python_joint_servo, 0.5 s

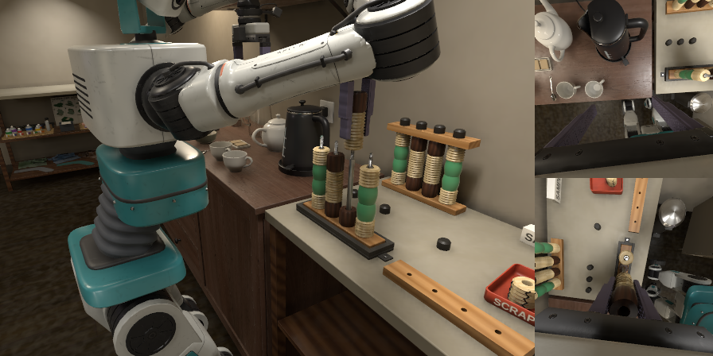R joints 118 54 -95 107 111 -102 149, 411 -256 252, 0 0 -100, -100 8 0, 41. L joints 127 35 -96 99 123 -100 66, 400 140 314, 0 0 -100, 0 -100 0, 128. Torso joints 346. Base. Camera -153 -771 443, 51 78 -37, 83 -56 -2
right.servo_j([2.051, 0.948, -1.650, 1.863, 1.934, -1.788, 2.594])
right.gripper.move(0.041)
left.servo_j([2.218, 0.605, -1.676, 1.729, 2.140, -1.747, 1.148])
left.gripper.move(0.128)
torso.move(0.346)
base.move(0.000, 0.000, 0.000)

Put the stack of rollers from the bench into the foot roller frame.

right.servo_j([1.954, 0.985, -1.684, 1.940, 1.844, -1.688, 2.609])
right.gripper.move(0.031)
